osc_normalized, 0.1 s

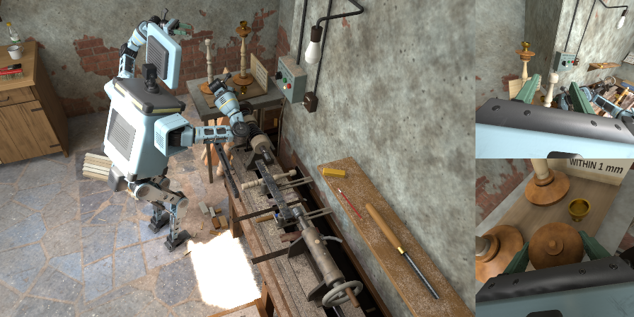R 561 -95 1089, 69 28 -67, 37 -93 0, 91. L 467 157 1425, 49 -87 -3, -87 -49 -2, 60. Base. Camera -635 -1521 2450, 46 52 -72, 75 -67 -1

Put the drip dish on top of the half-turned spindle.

[-0.015, -0.001, 0.057, 0.000, 0.000, 0.000, -0.46, 0.000, 0.000, 0.000, 0.000, 0.000, 0.000, -0.09, 0.000, 0.000, 0.000]
